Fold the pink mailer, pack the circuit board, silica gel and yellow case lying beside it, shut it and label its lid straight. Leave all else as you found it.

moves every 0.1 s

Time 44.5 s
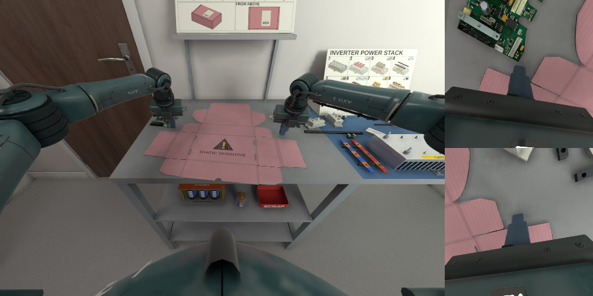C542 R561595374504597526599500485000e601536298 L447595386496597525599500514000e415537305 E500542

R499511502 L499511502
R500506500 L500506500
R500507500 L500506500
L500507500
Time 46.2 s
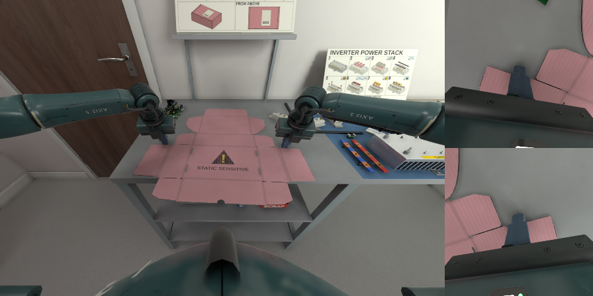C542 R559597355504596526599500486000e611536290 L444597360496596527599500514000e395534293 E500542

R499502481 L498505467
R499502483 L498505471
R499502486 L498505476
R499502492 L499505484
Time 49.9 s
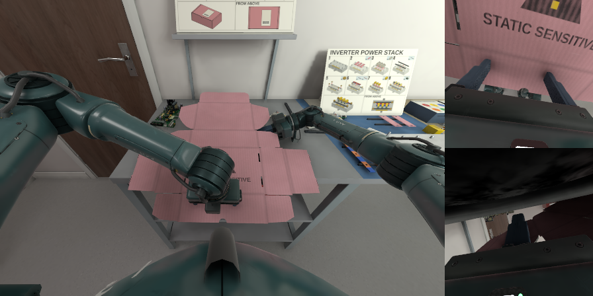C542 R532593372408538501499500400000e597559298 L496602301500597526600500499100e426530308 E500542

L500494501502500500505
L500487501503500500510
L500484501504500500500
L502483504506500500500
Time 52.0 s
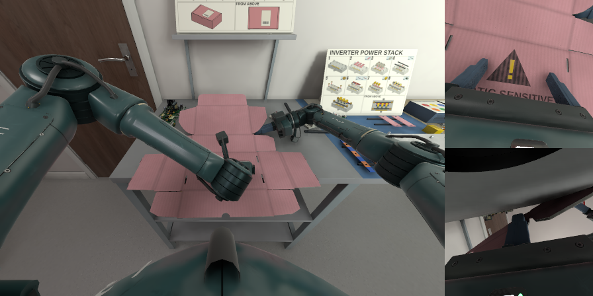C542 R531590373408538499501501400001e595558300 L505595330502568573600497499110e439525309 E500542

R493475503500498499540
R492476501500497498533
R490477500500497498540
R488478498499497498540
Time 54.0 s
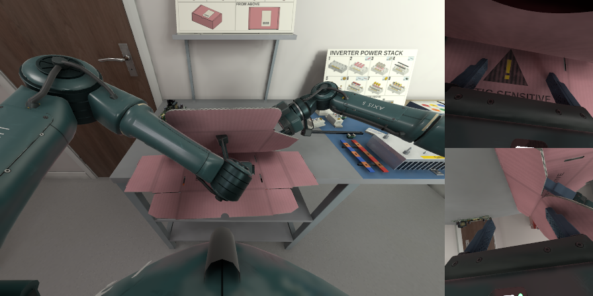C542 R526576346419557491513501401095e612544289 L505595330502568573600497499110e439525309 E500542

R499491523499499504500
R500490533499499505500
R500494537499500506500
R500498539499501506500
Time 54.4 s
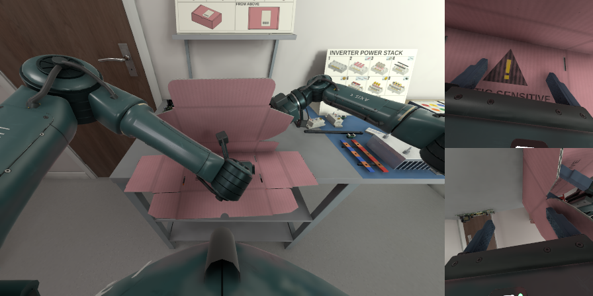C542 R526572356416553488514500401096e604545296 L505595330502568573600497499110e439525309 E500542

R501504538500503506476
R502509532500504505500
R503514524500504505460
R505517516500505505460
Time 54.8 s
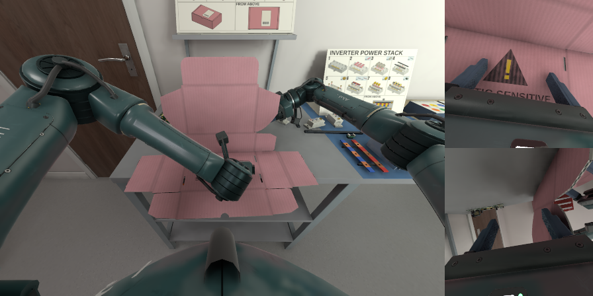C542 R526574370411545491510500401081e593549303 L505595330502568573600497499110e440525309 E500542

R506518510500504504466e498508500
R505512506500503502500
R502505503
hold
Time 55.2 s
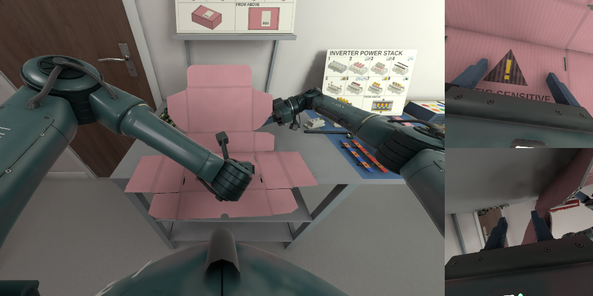C542 R528580373409541496505501400043e593552302 L505595330502568573600497499110e440525309 E500542

hold
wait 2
R500501502
R500502503
R500502502
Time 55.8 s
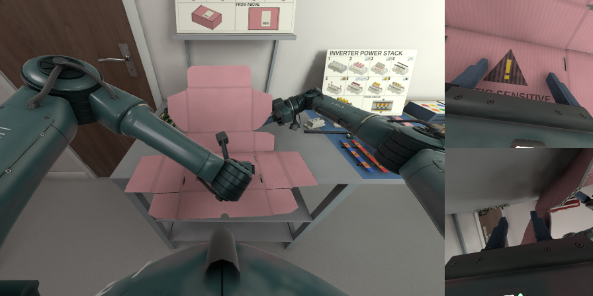C542 R528580373409541496505501400043e593552303 L505595330502568573600497499110e440525309 E500542

hold
hold
hold
R520507501500500492479
R538512500500500484460
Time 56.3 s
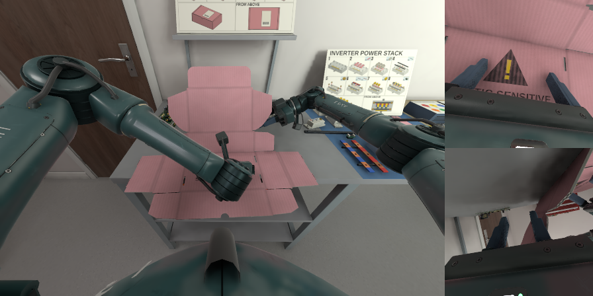C542 R531581373411545495506501400040e593551302 L505595330502568573600497499110e440525309 E500542

R540513495500501481460
R529514488500501483500
R518513480501501489500
R510510473
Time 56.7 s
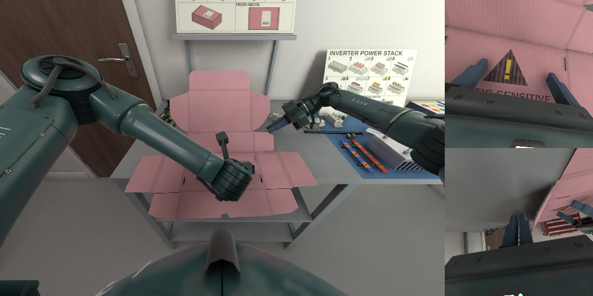C542 R544587366424565498504501400000e603546297 L505595330502568573600497499110e440525309 E500542

R504501470
R500492470
R493489471
R487491473
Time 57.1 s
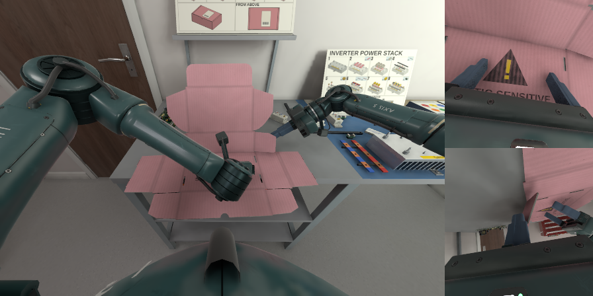C542 R543583353424565498504501400000e614545287 L505595330502568573600497499110e439525309 E500542

R480493477499499500500e509493490
R476493481e504492496
R473495487
R473497492
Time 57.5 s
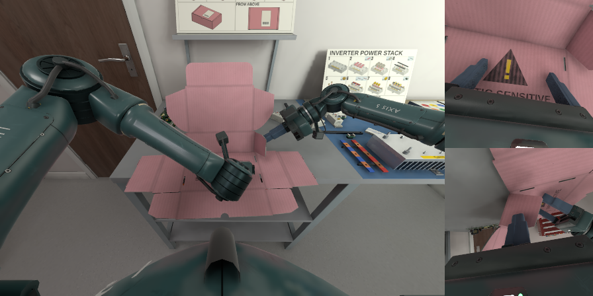C542 R535581346424565497504501400000e617542285 L505595330502568573600497499110e440525309 E500542

R474499497
R476502501
R478505506
R480506508
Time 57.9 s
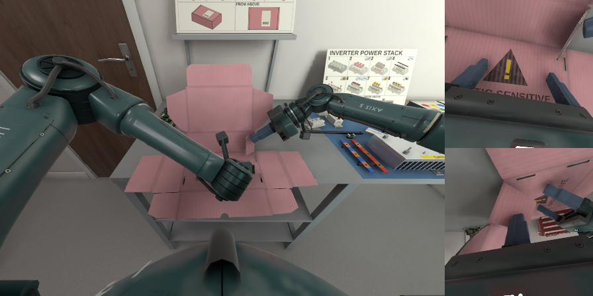C542 R524581346424565497505501400000e613542289 L505595330502568573600497499110e439525309 E500542

R488504507
R498502503
R513498499
R525495497
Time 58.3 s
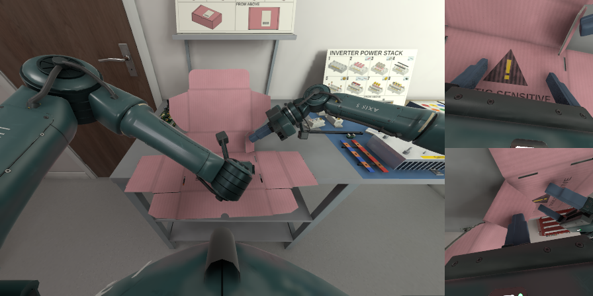C542 R525581346424565497504501400000e612542290 L505595330502568573600497499110e440525309 E500542

R533497500
R533501504e512498488
R522503505
hold
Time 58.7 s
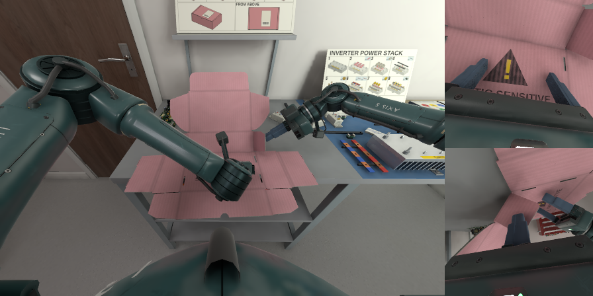C542 R536580347424565497505501400000e616542285 L505595330502568573600497499110e439525309 E500542

hold
hold
Re500505500 Le503505501
Re500513499
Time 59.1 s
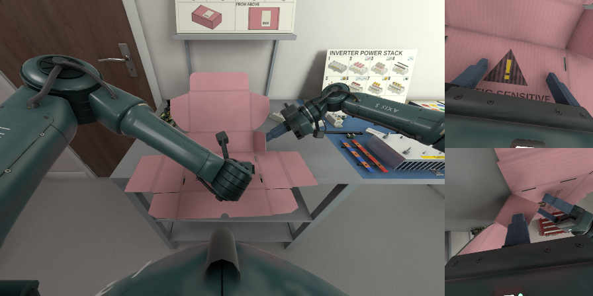C542 R536580347424565497505501400000e616543285 L505595330502568573600497499110e440525309 E500542

Re499519500
Re498522500
R500501501e497523500
Re496522500
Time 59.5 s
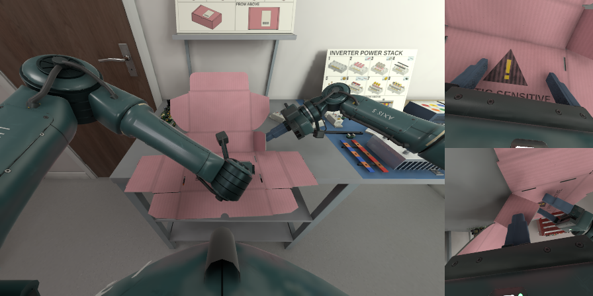C542 R536580347424565497505501400000e616552285 L505595330502568573600497499110e440525309 E500542

Re495520501
Re494522500
Re493523500
Re491523501
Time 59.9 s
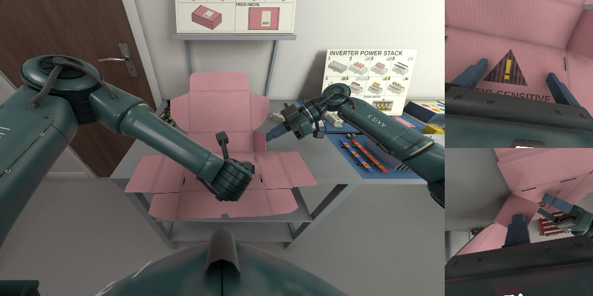C542 R536580347424565497504501400000e613561285 L505595330502568573600497499110e440525309 E500542

R500502500e489524502
Re488524501
Re486523502
R499501501499500500500e484522503
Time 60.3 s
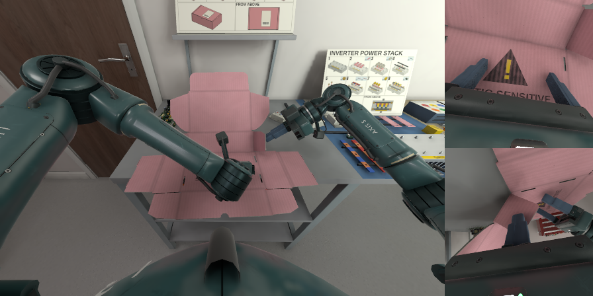C542 R536580347424565497505501400000e608571285 L505595330502568573600497499110e440525309 E500542

Re489514502
hold
hold
R503501500501500501513 L497514498
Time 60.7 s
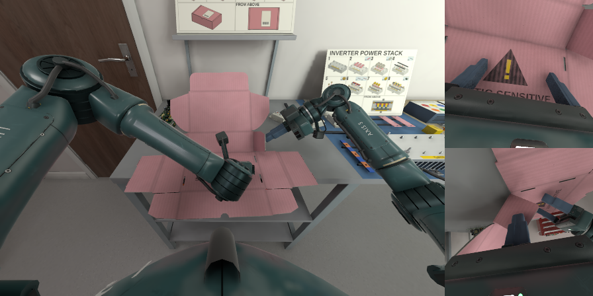C542 R536580347424565497504501400000e605575286 L505595330502568573600497499110e440525309 E500542

R518500492503500505500 L497511498
R534498482506499509525 L497508498
R537498474508499510500 L498505498
R531498470508499510522 L497503499495500503500
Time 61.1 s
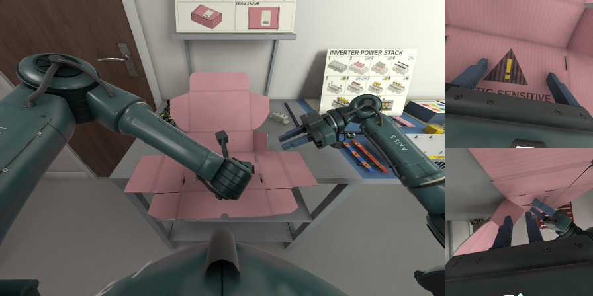C542 R548579338417555502504510401029e615577273 L505595329502570572600498499110e439524309 E500542

R524500464509500512500 L492503500488499503500
R519502458510500513521 L487503500481498502500
R514505460509500511500e525488441 L483503500479498501497
R511507465508500509500 L481502501481499501500
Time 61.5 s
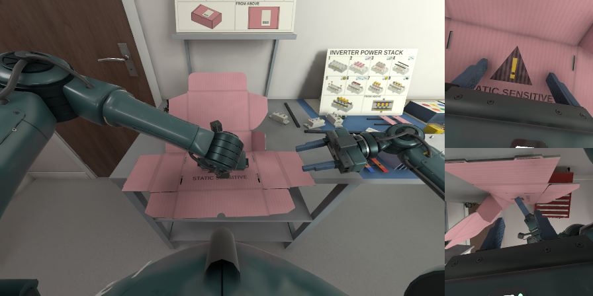C542 R556580322408539509501525403055e626575249 L500595329500585552600499501107e431523307 E500542

R509508467508500509515e507498454 L480501502483499500496
R508511466509500510500e494517453 L478501503482499500500
R509515466510501511513 L475500504479498500500
R508522470512502514500 L479500502477498500500
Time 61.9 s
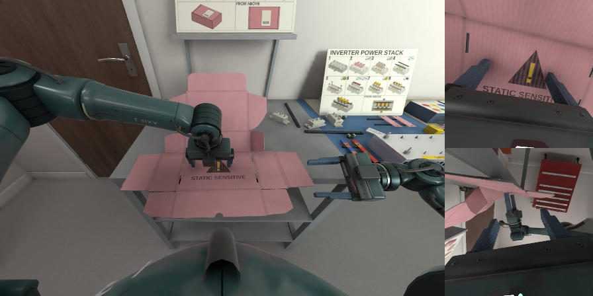C542 R560585308404523515494539408077e625580228 L490595331500596526600500503105e420525305 E500542

R504528476515504517507 L484500500477498500500
R500529483517505518500 L492503499485498500500
R497526487517505518500 L496506499494499500500
R488519493512504512500 L499511499
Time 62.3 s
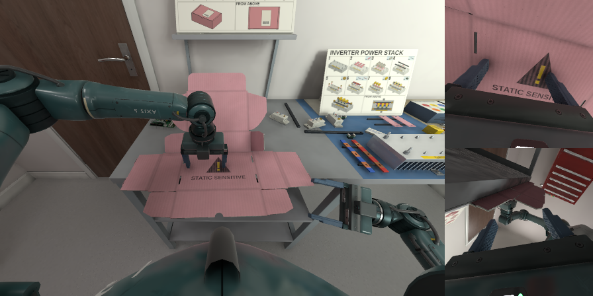C542 R560595301403492524475555420084e608597214 L487596331500600509600500504105e417528305 E500542

R478511497 L499515500
R468506501 L499516500
R463505503
R464503503
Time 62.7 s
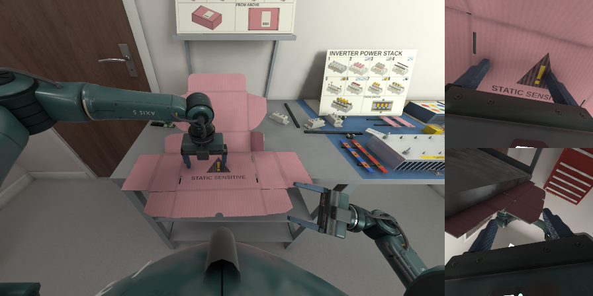C542 R546598301404490525474557422084e601603213 L487597331502600509600498504105e416528305 E500542

R467501502
R470501502500500500500
R472501502
R482501502
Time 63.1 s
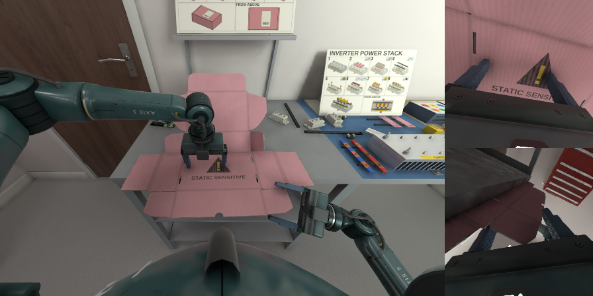C542 R534598302404490525474557422084e597606214 L487596331502600509600498504105e416528305 E500542

R493500502
hold
hold
R493485501497501496500
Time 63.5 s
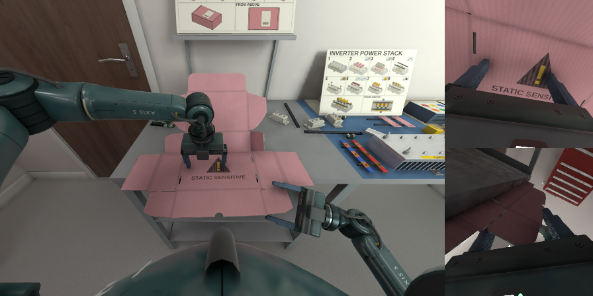C542 R532597302404491525474557422084e596606214 L487596331502600509600498504105e416528305 E500542

R487470502495503492500
R488467505495502490500e532482516
R493473509495500490500e533481526
R496476513495498490500
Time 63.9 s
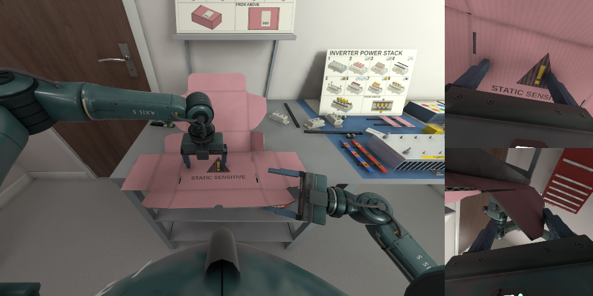C542 R528585304404508526482555418084e608599221 L487596331502600509600498504105e416528305 E500542

R496479517494497491500
R496485520488499491500
R496491523480501490500
R496497526475501490500
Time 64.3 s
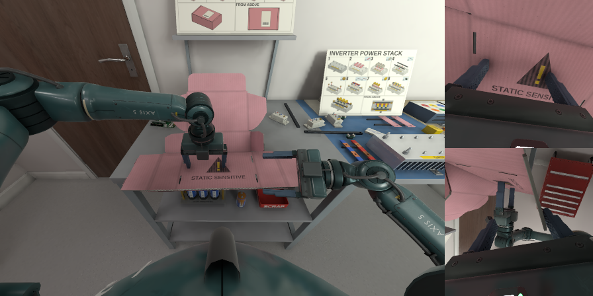C542 R526579312406528520492538408084e619590240 L487596331502600509600498504105e416528305 E500542

R496501527475501490486
R495504523479501489500
R494505518483500488474
R494507516485501488500
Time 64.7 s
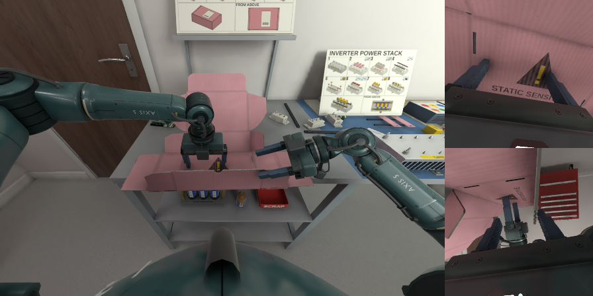C542 R524581319413549508497511401061e618583261 L487596331502600509600498505105e416528305 E500542

R495508515487501489479
R496510513492501492500
R498510513496501496490
R499513513
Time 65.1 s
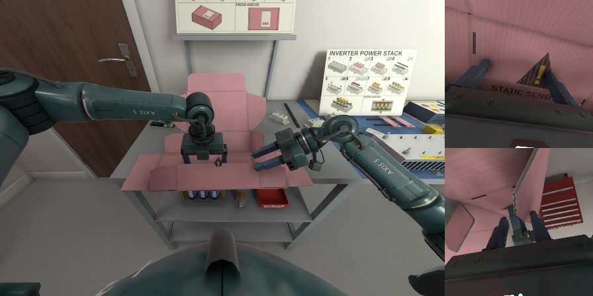C542 R523584324419558504496501400041e614581270 L487596331502600509600498505105e416528305 E500542

R499514514
R499510510
R499506505500500500511
R500499497
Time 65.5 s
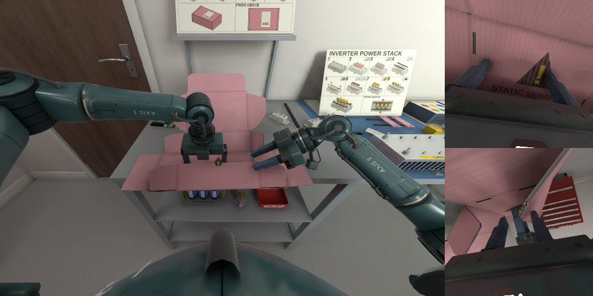C542 R523585326418558503496500400047e612582272 L487596331502600509600498505105e416529305 E500542

R500492488502501501529
R502489483508500506500
R504489482514500512523
R506493480520500516500
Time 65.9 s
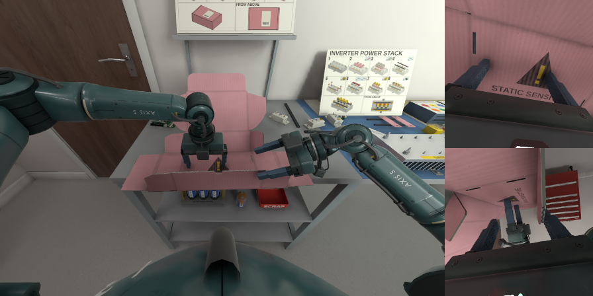C542 R524580319412547511495513401083e617582263 L487596331502600509600498505105e416528305 E500542

R507496479523501516500e513511444
R506498487516501510500e506508462
Re500504487
hold
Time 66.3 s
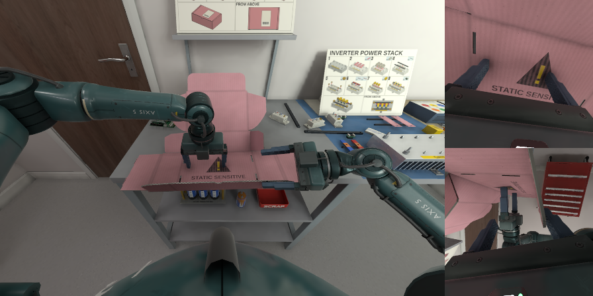C542 R526579314408533519491531405084e621585247 L487596331502600509600498505105e416528305 E500542

hold
R502492500495498496488
R505483499490497491476
R509483499489498489500
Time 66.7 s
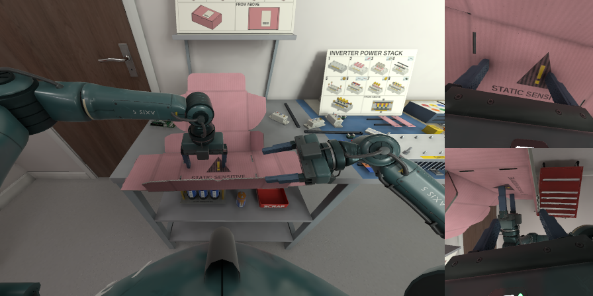C542 R528575313410542514496523403068e622581252 L487596331502600509600498505105e416528305 E500542

R512490495489498489465
R518497482489498489500
R525502468489498489462
R528506462490498489500
